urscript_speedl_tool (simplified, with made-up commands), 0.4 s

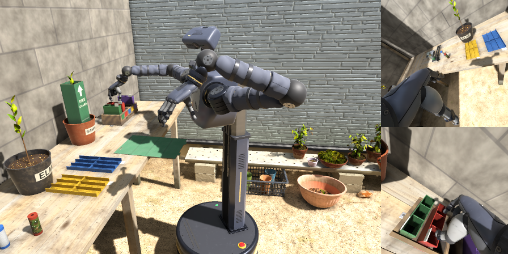R -546 532 1814, -1 100 -7, -98 1 20, 31, tips 14 14 125, 15 76 126, 7 44 64, -10 42 57, -22 41 52. L -55 337 878, 0 100 0, 95 0 30, 96, tips 15 12 123, 21 -106 124, 4 -106 125, -13 -107 122, -28 -104 102. Base. Camera 688, -1 39 92, 100 4 0

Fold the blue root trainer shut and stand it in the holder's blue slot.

right: speedl(in_tool([0.149, -0.187, -0.073, -0.13, -0.16, -0.51]), a=5)
right: rq_move(128)
right: set_thumb([0.002, -0.007, 0.000])
right: set_index([0.000, 0.013, 0.000])
right: set_middle([0.000, 0.000, 0.012])
right: set_ring([0.000, -0.002, 0.010])
right: set_little([0.001, -0.002, 0.010])
left: speedl(in_tool([0.000, 0.000, 0.000, 0.00, 0.00, 0.00]), a=5)
left: rq_move(0)
left: set_thumb([0.000, 0.000, 0.000])
left: set_index([0.000, 0.000, 0.000])
left: set_middle([0.000, 0.000, 0.000])
left: set_ring([0.000, 0.000, 0.000])
left: set_little([0.000, 0.000, 0.000])
set_base([0.000, 0.000, 0.000])
